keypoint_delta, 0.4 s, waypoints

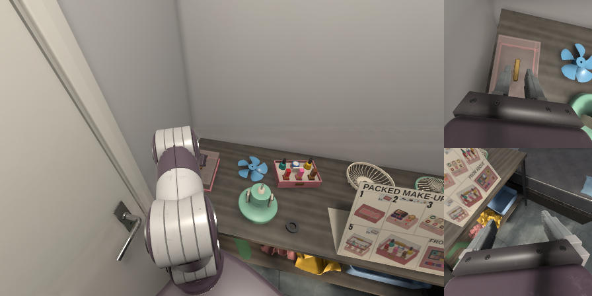R 498 546 -160, 68 64 35, 47 0 -88, 94. L -100 682 582, 13 79 60, 97 1 -23, 31. Base. Head 42 46. Camera 808, 0 72 69, 100 0 0

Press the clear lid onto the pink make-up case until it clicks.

R500500500 L505510515 B500501500
